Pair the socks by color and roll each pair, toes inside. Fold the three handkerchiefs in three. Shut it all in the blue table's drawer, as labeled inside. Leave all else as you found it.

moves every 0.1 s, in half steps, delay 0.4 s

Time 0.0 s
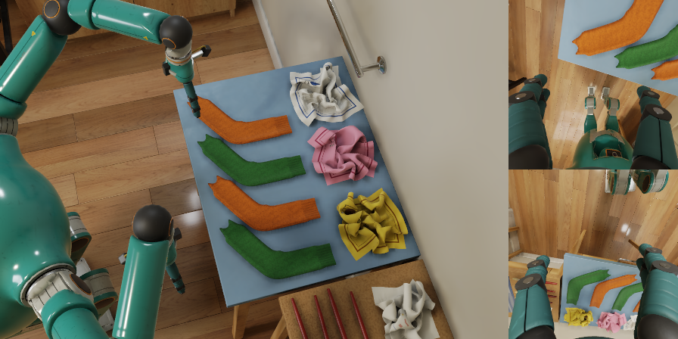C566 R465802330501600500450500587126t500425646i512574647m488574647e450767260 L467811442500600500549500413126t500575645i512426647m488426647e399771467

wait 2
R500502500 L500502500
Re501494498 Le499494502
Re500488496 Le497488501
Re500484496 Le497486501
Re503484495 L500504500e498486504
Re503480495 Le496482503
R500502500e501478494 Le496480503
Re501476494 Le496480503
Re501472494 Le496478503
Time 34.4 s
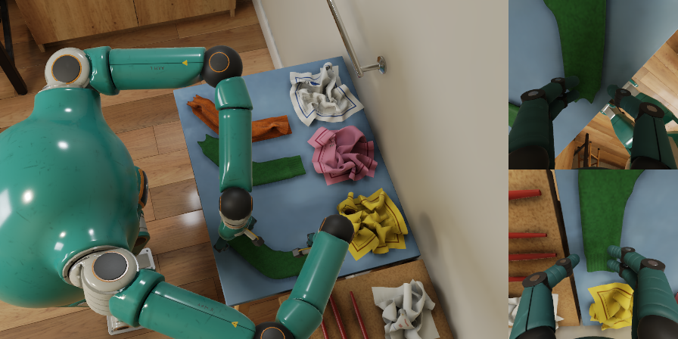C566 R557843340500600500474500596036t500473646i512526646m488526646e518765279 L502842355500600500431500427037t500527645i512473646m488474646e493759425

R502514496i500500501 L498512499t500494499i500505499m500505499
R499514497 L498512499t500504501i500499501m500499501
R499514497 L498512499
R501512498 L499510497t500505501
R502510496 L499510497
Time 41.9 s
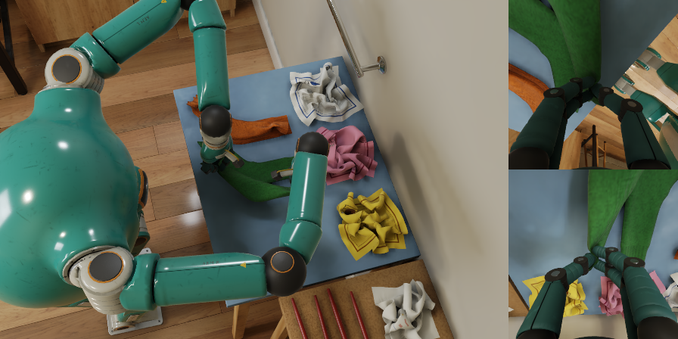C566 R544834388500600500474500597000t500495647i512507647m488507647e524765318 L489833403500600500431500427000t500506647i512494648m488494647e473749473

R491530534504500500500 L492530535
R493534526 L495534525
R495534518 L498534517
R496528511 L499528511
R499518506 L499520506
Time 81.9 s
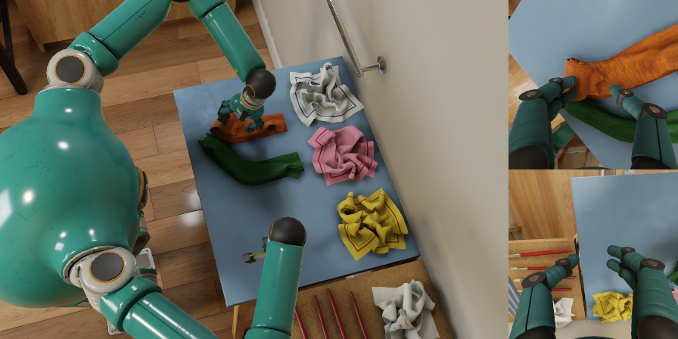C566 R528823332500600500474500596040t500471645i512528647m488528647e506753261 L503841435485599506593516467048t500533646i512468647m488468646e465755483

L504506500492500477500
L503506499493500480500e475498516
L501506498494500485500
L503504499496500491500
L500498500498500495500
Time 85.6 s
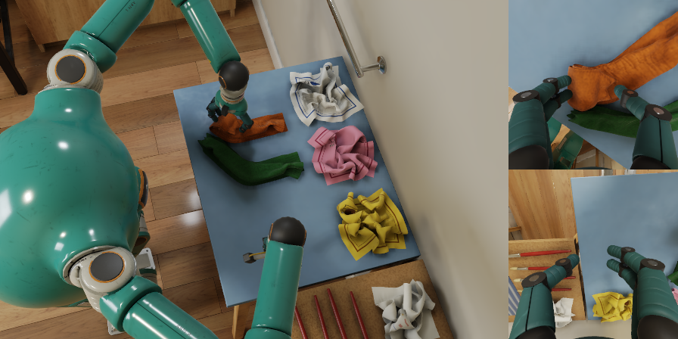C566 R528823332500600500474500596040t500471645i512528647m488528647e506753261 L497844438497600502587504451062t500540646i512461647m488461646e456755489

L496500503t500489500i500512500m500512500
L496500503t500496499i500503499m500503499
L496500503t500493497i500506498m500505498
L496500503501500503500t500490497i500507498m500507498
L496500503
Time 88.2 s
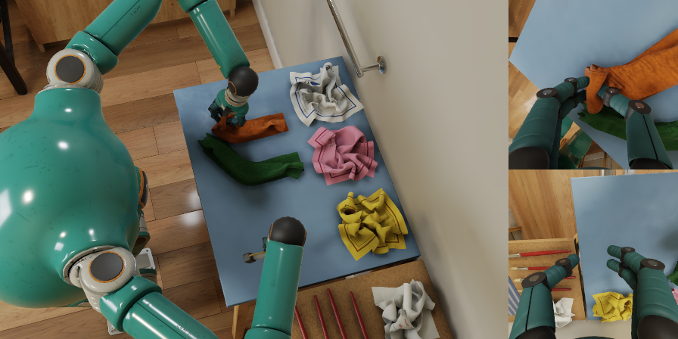C566 R528823332500600500474500596040t500471645i512528647m488528647e506753261 L495844440477596513584527453007t500513646i512488647m488487647e466756482

L507498495515500527500
L507498495514500524500
L507498495511500522500
L505500496509500516500
L503500499506500510500
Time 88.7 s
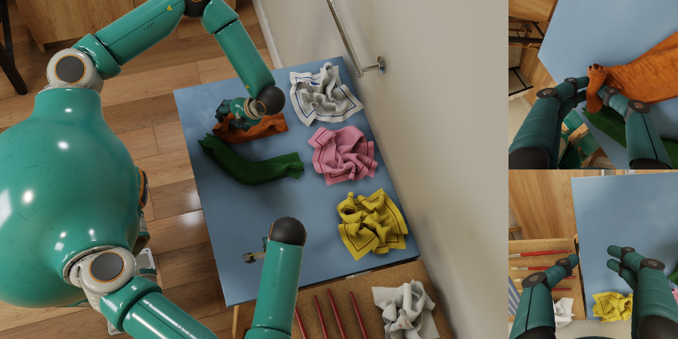C566 R528823332500600500474500596040t500471645i512528647m488528647e506753261 L496843439454585526574553458007t500512646i512488647m488487647e477759471

L503498499504500505500
hold
L500500500
hold
hold
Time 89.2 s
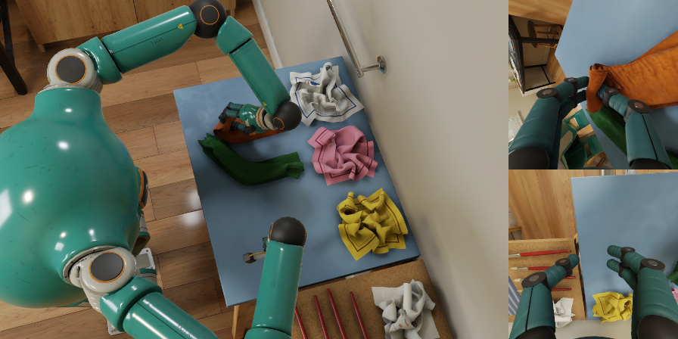C566 R528823332500600500474500596040t500471645i512528647m488528647e506753261 L498842438440572534563569464007t500512646i512488647m488487647e484764461

hold
L504498497495500493500t500501500i500499500m500499500
L506496497492500486500t500508500i500492500m500493500e490478515
L510492494488502480500t500516500i500485500m500485500
L513492493485500473500t500517500i500484500m500484500
L515494493484500471500
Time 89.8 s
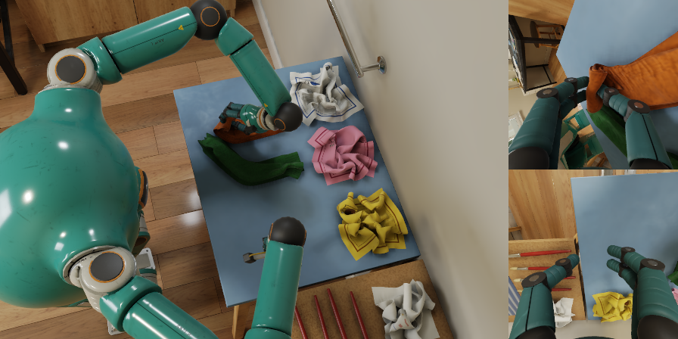C566 R528823332500600500474500596040t500471645i512528647m488528647e506753261 L498842438440572534563569465007t500512646i512488647m488487647e484764461

L515496494484500471500
L513496493484500471500m500498500
L513498493483500473500
L513498493485500473500
L512500495486500472500
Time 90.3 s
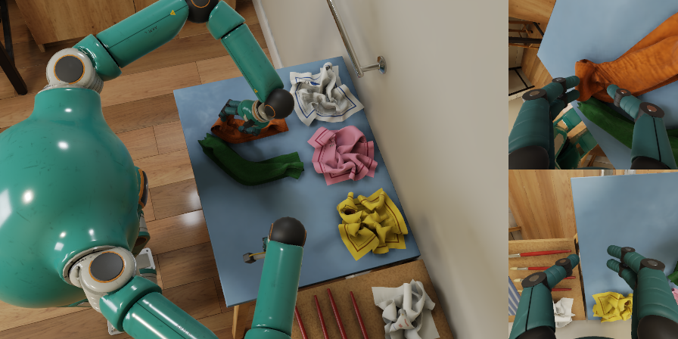C566 R528823332500600500474500596040t500471645i512528647m488528647e506753261 L502840436460589523577546456042t500531646i512471647m488471647e477757470

L510502494485500473500
L507502495486500476500
L506504497487500477500
L505506498488500480500
L504506500490500481500
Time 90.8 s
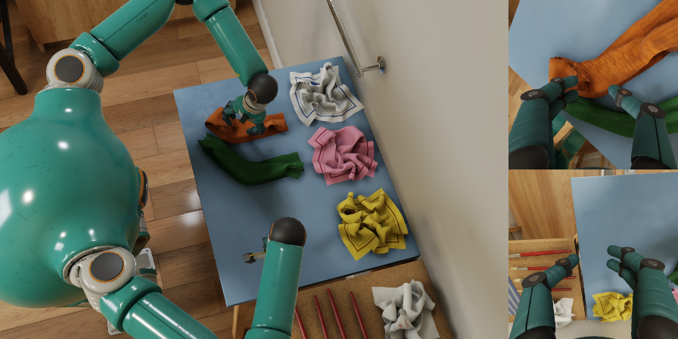C566 R528823332500600500474500596040t500471645i512528647m488528647e506753261 L506840434485598509585518451043t500531646i512470647m488470647e468754480

L502506501491500484500
L500504500494500490500
hold
hold
hold
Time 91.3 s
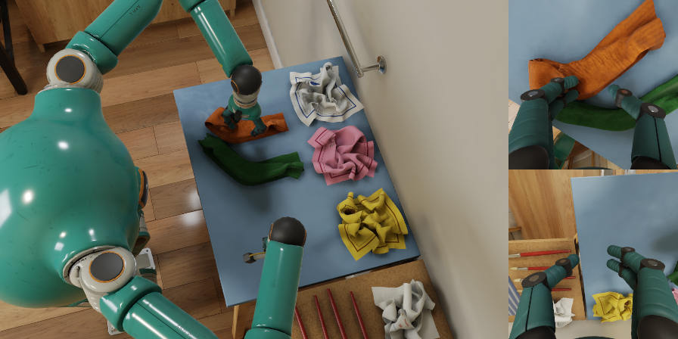C566 R528823332500600500474500596040t500471645i512528647m488528647e506753261 L507842433503600498587496450043t500531646i512470647m488470647e461755486

hold
L497494501t500496500i500504500m500504500
L492486502500502500500t500497499i500503499m500503499
L487478507498506499500t500497500i500503500m500503500
L484476509499508497500t500497500i500502500m500502500
L478484511499506497500t500494499i500504499m500504499
L472494514t500499500i500501500m500501500
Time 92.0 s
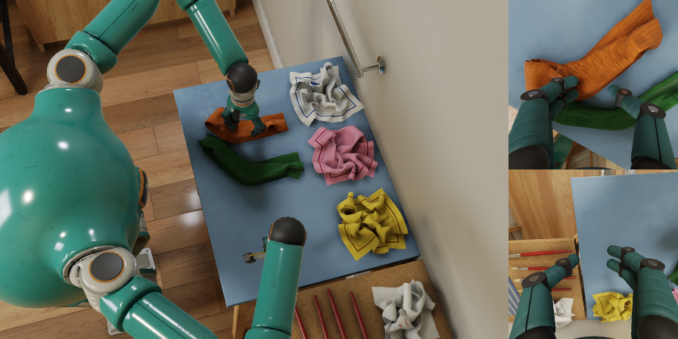C566 R528823332500600500474500596040t500471645i512528647m488528647e506753261 L507841433505600497587494450040t500529646i512472647m488472647e459755487

L467500518498502499500e465490517
L465500522
L462500523499500497500
L461502526499500497500
L463500525
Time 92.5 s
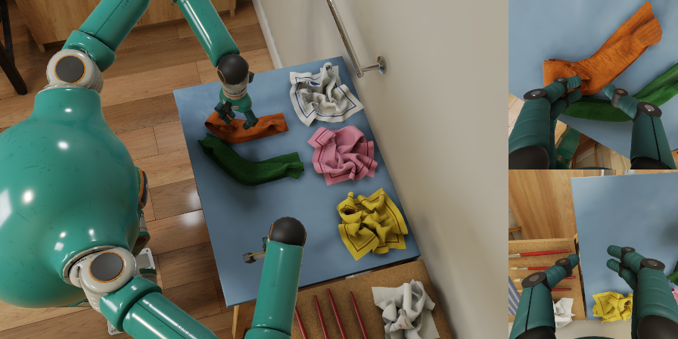C566 R528823332500600500474500596040t500471645i512528647m488528647e506753261 L501837436507600496584492446032t500525645i512475646m488475646e451752492

L468500521498500499500
L478502515
L485504510
L494512503501500503500
L497522501504500505500
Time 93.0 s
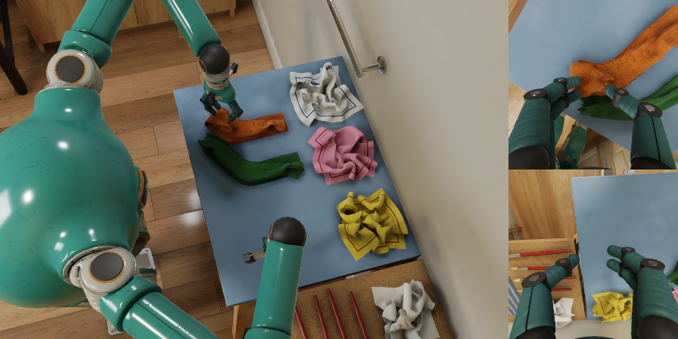C566 R528823332500600500474500596040t500471645i512528647m488528647e506753261 L491837442509599495584490446034t500526645i512475646m488475646e439751497

L500528500505500507500
L500530500503500506500
L500526500503500504500
L500518500501500503500
L500510500
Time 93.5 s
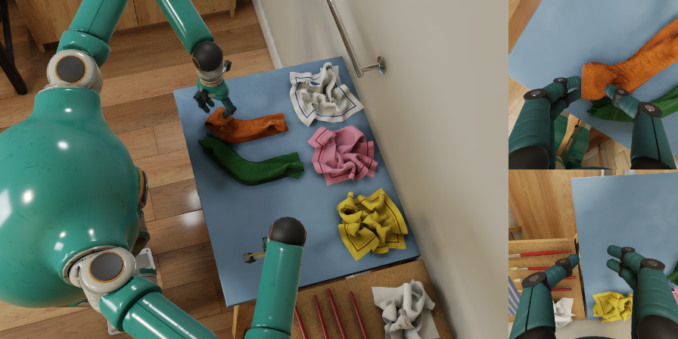C566 R528823332500600500474500596040t500471645i512528647m488528647e506753261 L488841444507600496584492446034t500526645i512475646m488475646e440753497

hold
hold
hold
L503498499502500501500t500495500i500505500m500504500
L504498497
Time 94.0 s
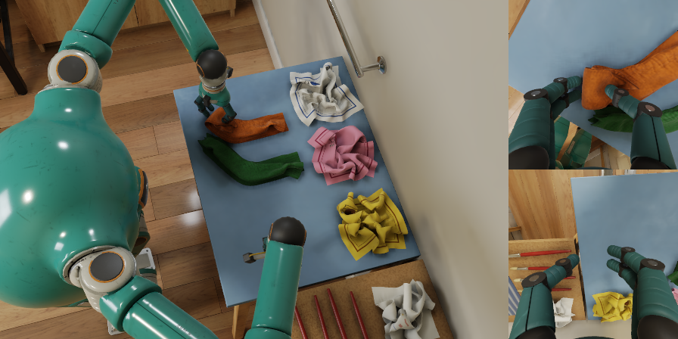C566 R528823332500600500474500596040t500471645i512528647m488528647e506753261 L488846444503600497584496446034t500526645i512475646m488475646e442755497

L506500497t500495500i500505500m500505500
L505500498t500495500i500505500m500504500
L504500497t500495500i500505500m500504500
L504500497t500495500i500505500m500504500
L504500497t500495500i500505500m500504500
L505500496501500503500t500495500i500505500m500505500
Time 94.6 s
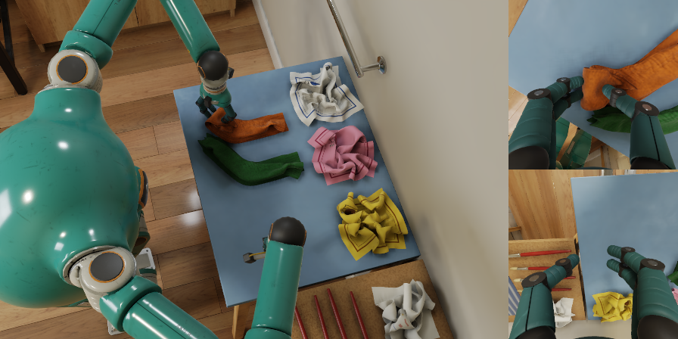C566 R528823332500600500474500596040t500471645i512528647m488528647e506753261 L489846444503600498584496446024t500521645i512480646m488479646e444755496

L505500496t500495500i500505500m500505500
L504500497t500495500i500505500m500505500
L504500497502500501500t500495500i500505500m500505500
L505500498t500495500i500505500m500505500
L506500497501500503500t500495500i500506500m500505500e511496492
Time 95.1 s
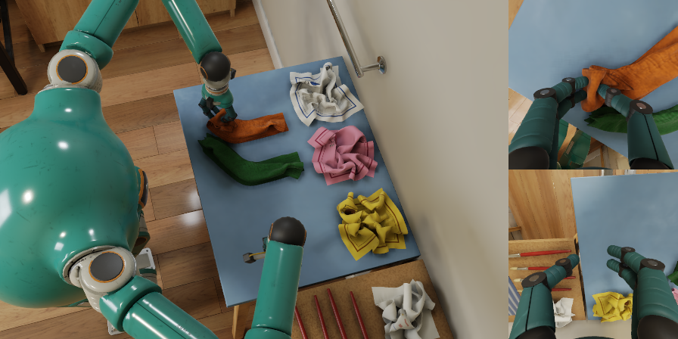C566 R528823332500600500474500596040t500471645i512528647m488528647e506753261 L490846443502600498584497446012t500514645i512486647m488484646e445755496

L505500496501500503500t500494499i500507499m500506499e510492494
Lt500498499i500508499m500507499
Li500509498m500507499
Li500503498m500507499
Lm500508499
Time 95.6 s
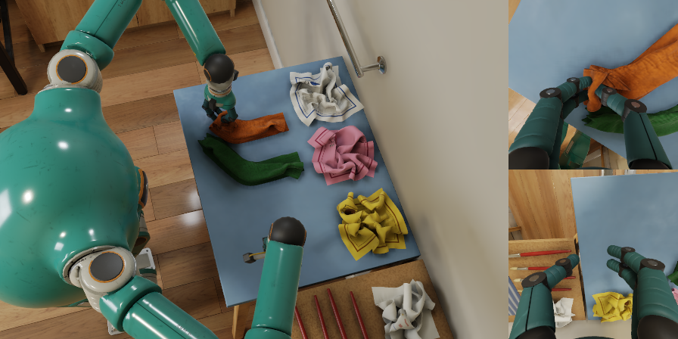C566 R528823332500600500474500596040t500471645i512528647m488528647e506753261 L491846442500600499584499446002t500509647i512491648m488489647e448755494

Lt500494498i500505498m500504498
L500500500t500490496i500509497m500506497
Lt500486494i500512496m500509495
Lt500485493i500513495m500511495
hold
hold
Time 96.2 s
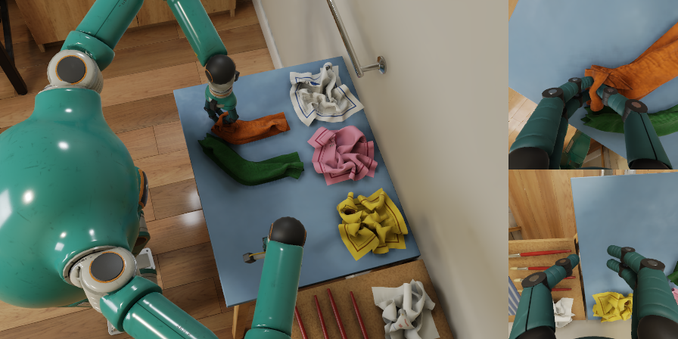C566 R528823332500600500474500596040t500471645i512528647m488528647e506753261 L492845442500600500584500446001t500511647i512493648m488493648e449754494

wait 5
L500496500502500501500
L500490500
L503482499503500504500
L503476499503500506500
L504476497503500506500
L505478496503500506500
L506482497506498510500
L507484495509498516500
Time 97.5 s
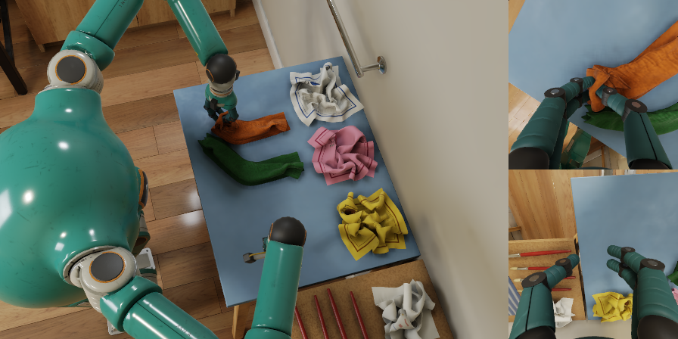C566 R528823332500600500474500596040t500471645i512528647m488528647e506753261 L492843442499600501584502446000t500511647i512494648m488494647e449754493

L510488494512496520500
L510490494514496524500
L510492494516496525500
L513492493514496524500
L513496493513496526500
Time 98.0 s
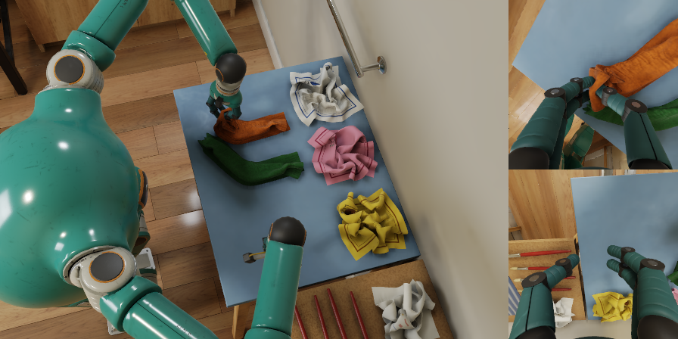C566 R528823332500600500474500596040t500471645i512528647m488528647e506753261 L493838441489599506584512447000t500510647i512494648m488494647e454751490

L514498492513496526500
L514502492514496524500
L514504492514494524500
L515506493513492526500
L515508493512492525500
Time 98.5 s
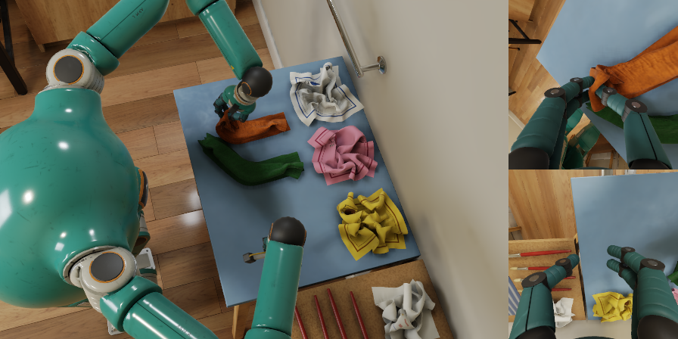C566 R528823332500600500474500596040t500471645i512528647m488528647e506753261 L496835440464591520579541455000t500510646i512494648m488494647e471753477

L515508494511494522500
L512508495508496518500
L509508496507496513500
L506506497505498507500
L504502497503500504500
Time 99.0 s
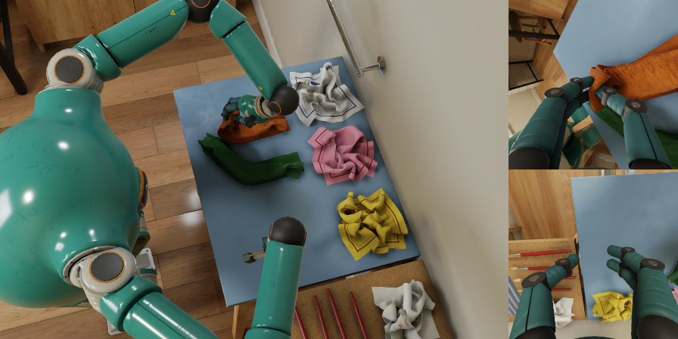C566 R528823332500600500474500596040t500471645i512528647m488528647e506753261 L500836438443578527570563466000t500510646i512494648m488493647e482760464

hold
hold
hold
L504500500500496500500
L509498500500492500500
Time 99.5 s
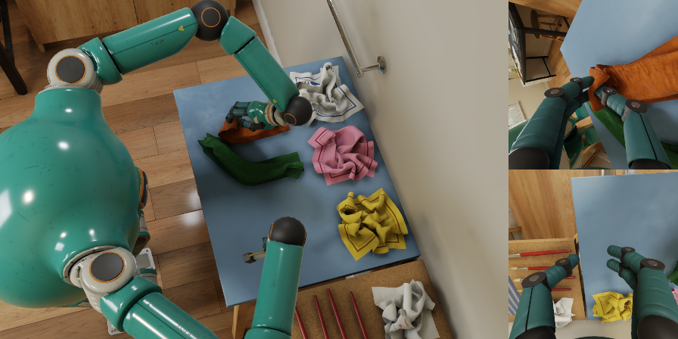C566 R528823332500600500474500596040t500471645i512528647m488528647e506753261 L501837437436571529565570470000t500510646i512494648m488493648e485763459

L513496498499488497500
L517496498498486495500
L521498500497484494500
L522500498498482492500
L522502498499480490500e499496502
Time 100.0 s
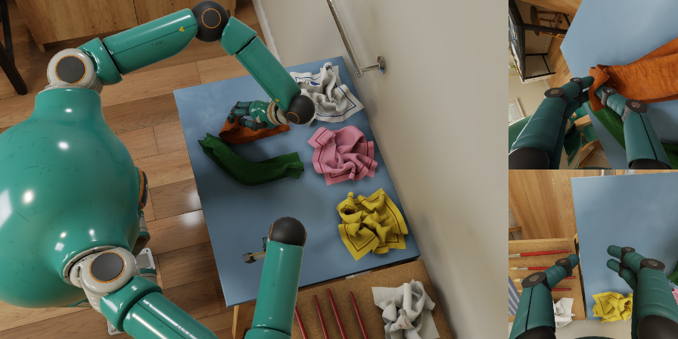C566 R528823332500600500474500596040t500471645i512528647m488528647e506753261 L503837437435572526567570474000t500510646i512494648m488493648e485764459

L523504499498482487500e494492506
L518506501496484482500
L509508500495486479500
L504510502496490477500
L499510502497496473500
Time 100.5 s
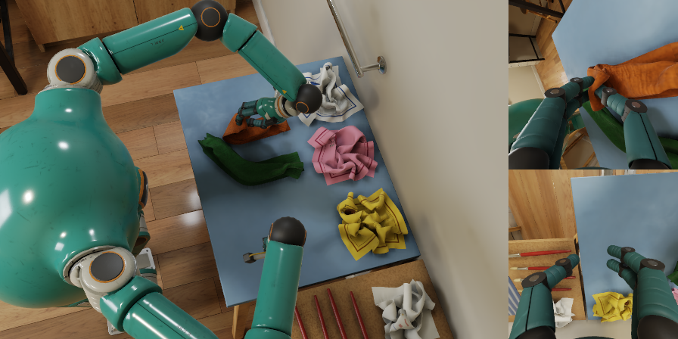C566 R528823332500600500474500596040t500471645i512528647m488528647e506753261 L508837436438577515575564483000t500510646i512494648m488493647e484764460

L496510500496498470500
L496510500496498470500
L495510502497496471500
L495510502497496471500
L495508502497498471500
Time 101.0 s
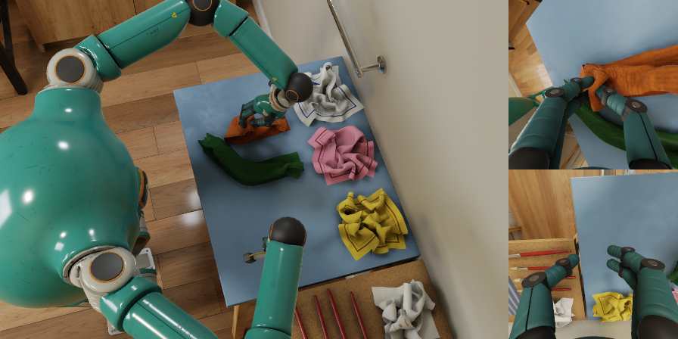C566 R528823332500600500474500596040t500471645i512528647m488528647e506753261 L510840436457590506589543488000t500510646i512494648m488494647e478759470

L495508502497500473500
L493508501495500472500
L493508501496500470500e463484530
L492506502497500471500
L491506500497500471500
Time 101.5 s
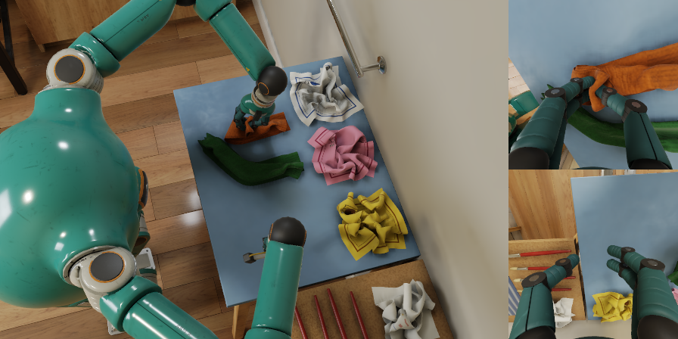C566 R528823332500600500474500596040t500471645i512528647m488528647e506753261 L509843436482598503598518489000t500510646i512494648m488494647e469755480

L493506501498500474500
L493506501497500480500
L495504502497500485500
L496502500499500490500
hold
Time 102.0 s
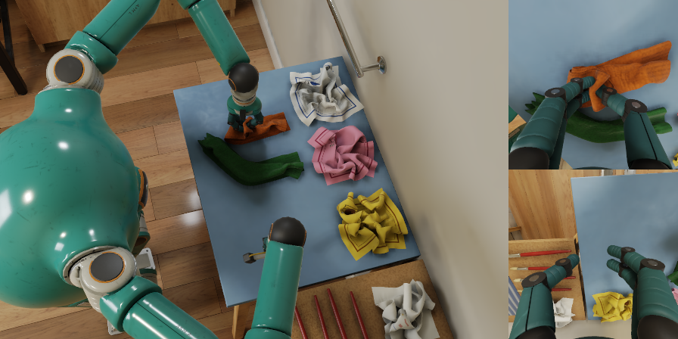C566 R528823332500600500474500596040t500471645i512528647m488528647e506753261 L508845436509600499599491489000t500510646i512495648m488494647e459753487

L500502500499500497500
L500502500
hold
Lt500487494i500511495m500509496
L505502498t500493496i500504497m500502498
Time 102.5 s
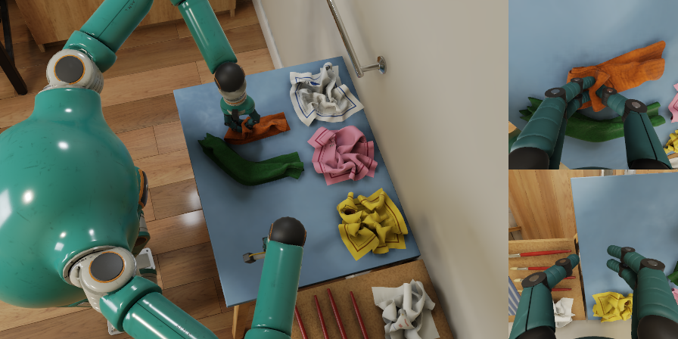C566 R528823332500600500474500596040t500471645i512528647m488528647e506753261 L507845436518598498598482489000t500510646i512495648m488494647e456753489

L512502500t500506498i500490498m500490499
L512502500t500514499i500481499m500482500
L507500499t500516500i500481500m500482500
L504500500i500483500m500484500
L506500501t500504500i500487500m500488500
L507502499501500498500m500491500
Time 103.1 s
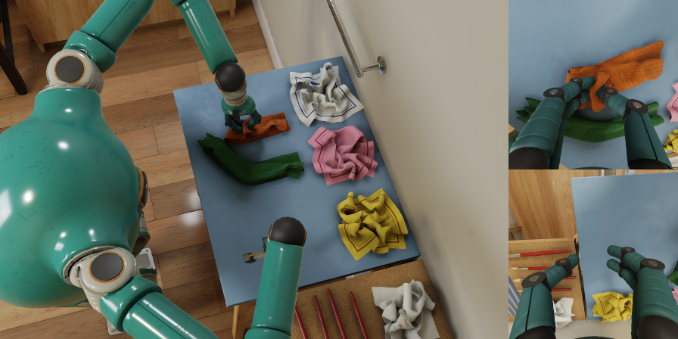C566 R528823332500600500474500596040t500471645i512528647m488528647e506753261 L508845436518598498598482489005t500513645i512491646m488490646e457753489

L507502499i500494500m500494501
L504500500
L504500500i500498501m500498501
L504502500i500500501m500499501
L507502499499500497500i500501501m500501501
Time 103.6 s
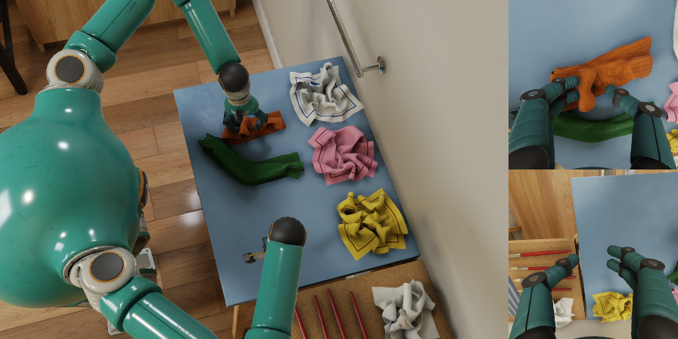C566 R528823332500600500474500596040t500471645i512528647m488528647e506753261 L510845436518598498598482489037t500526645i512471646m488472646e458753488

Li500503501m500502501
L504502500i500503501m500503501
Li500503500m500503500
Li500503500m500503500
Li500503500m500503500
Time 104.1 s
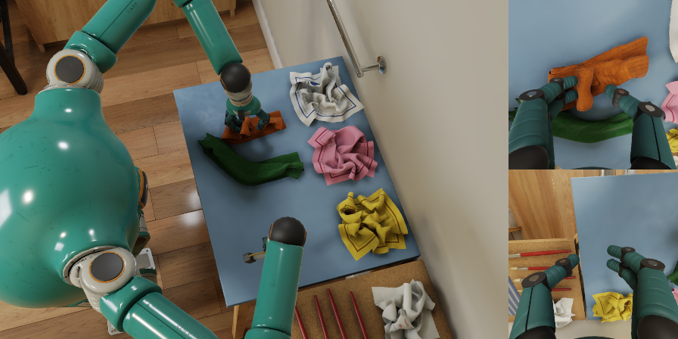C566 R528823332500600500474500596040t500471645i512528647m488528647e506753261 L511845436519598498598481489039t500526645i512470646m488470647e458754488

hold
hold
Lm500501500
hold
hold
hold
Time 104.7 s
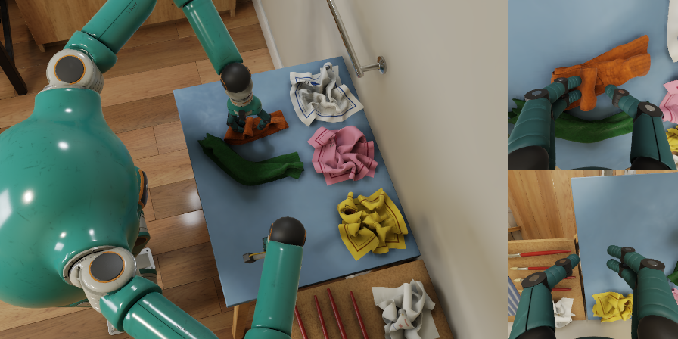C566 R528823332500600500474500596040t500471645i512528647m488528647e506753261 L512845436519598498597481489033t500526645i512476647m488476647e458754488

L500500500499500490500
L497498501499500481500
L495496502498500474500i500499500m500499500
L495496502497500469500
L495496502496500466500e463510525
L492496502496500466500
L493498501496500470500
L495498502497500473500i500499500
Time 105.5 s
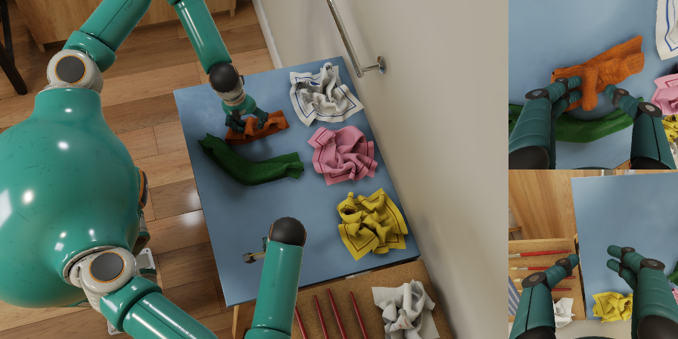C566 R528823332500600500474500596040t500471645i512528647m488528647e506753261 L511844436536593496592464489033t500526645i512476647m488476647e452755492

L497498501498500483500m500499500
hold
hold
Lm500499500
hold
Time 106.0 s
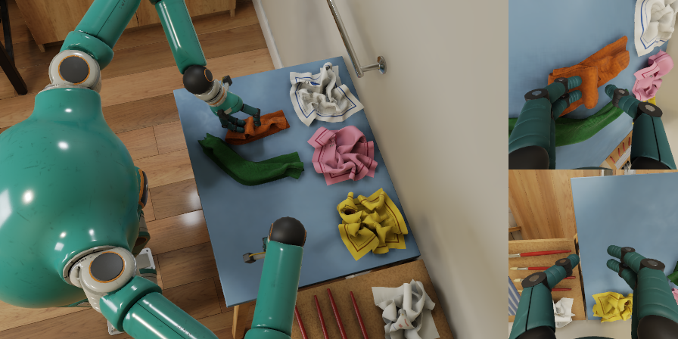C566 R528823332500600500474500596040t500471645i512528647m488528647e506753261 L510843436558582493581442491033t500526645i512475647m488476647e445759497

Li500499500m500499500
L500502500501500498500t500496500i500504500m500503500
L496502500500500488500t500495500i500505500m500504500
L493502501498500478500t500495500m500504500
L492502502497500480500t500499500i500501500m500501500
L495500502498500487500t500495498i500503499m500503499e475528512
L496502498499500490500t500499500i500501500m500500501e476540510
L497504494498502492500t500495499i500503500m500503500e466560511
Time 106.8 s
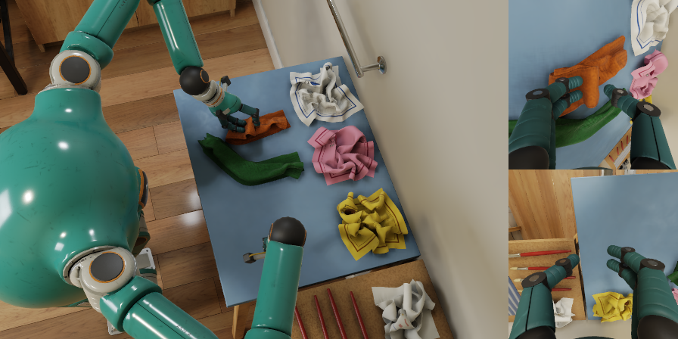C566 R528823332500600500474500596040t500471645i512528647m488528647e506753261 L510843436563577493577437491026t500522645i512479646m488478646e442763498

L496502500499500493500t500493498i500506499m500505499e455574512
L496502500500500491500t500499500i500501500m500501500e447586510
L497504494499502490500t500504502i500497501m500498501e444598502
L496502503499500490500t500505502e432602495
L497502514499496493500i500496501m500496501e442574493
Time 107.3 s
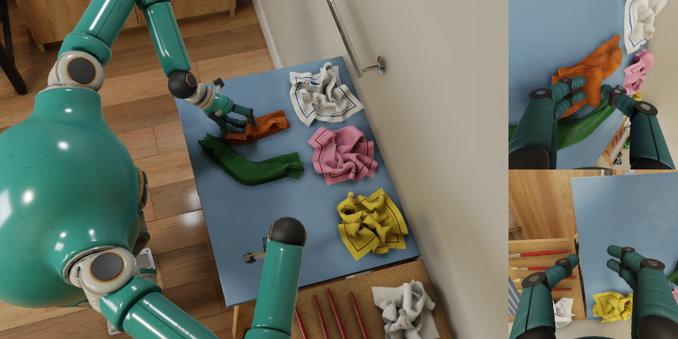C566 R528823332500600500474500596040t500471645i512528647m488528647e506753261 L509843435571570491570429492020t500519645i512482646m488481646e436772501

L498502512e471534495
Li500497501m500497501e492510498
hold
Lm500497501
hold
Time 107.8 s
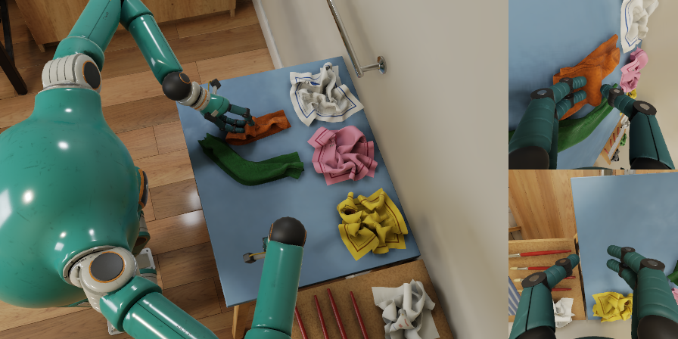C566 R528823332500600500474500596040t500471645i512528647m488528647e506753261 L508843436576565491564424493020t500519645i512482646m488482646e421794501

hold
L500502500501500503500
L502502501502500505500i500498500
L504502500500500512500
L504502500501500519500
L505500498504500523500
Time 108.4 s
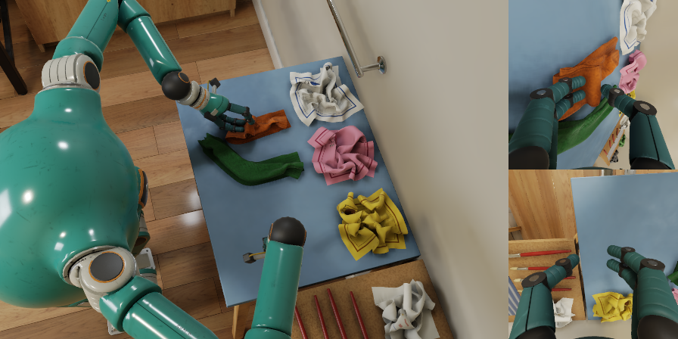C566 R528823332500600500474500596040t500471645i512528647m488528647e506753261 L508843436576565491564424493021t500520646i512481647m488481647e420795501

L507500499504500525500
L507502499503500529500
L505502498501500528500m500498500
L505502498502500526500
L505504498503500527500
